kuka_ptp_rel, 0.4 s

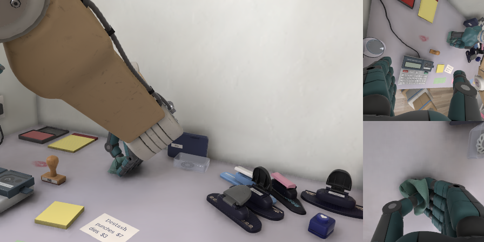R joints 28 43 73 -142 104 -42, 527 -517 25, -4 -3 -100, -78 -62 5, 0, tips 0 -12 176, 43 9 182, 14 9 182, -14 9 182, -43 9 182. L joints 74 -6 55 38 -115 105, 598 -119 270, -15 -40 -90, -40 -81 42, 156, tips 0 97 180, 43 -93 183, 14 -93 183, -14 -93 183, -43 -93 183. Torso joints 472. Camera -293 -282 426, 86 -43 -29, -43 -90 7

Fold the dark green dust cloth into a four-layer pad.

R: GRIP(3.2)
R: SET_thumb({thumb_x 0.0, thumb_y -0.3, thumb_z 0.9})
R: SET_index({index_x 0.0, index_y 25.6, index_z 6.1})
R: SET_middle({middle_x 0.0, middle_y 26.0, middle_z 6.4})
R: SET_ring({ring_x 0.0, ring_y 26.0, ring_z 6.4})
R: SET_little({little_x 0.0, little_y 26.1, little_z 6.5})
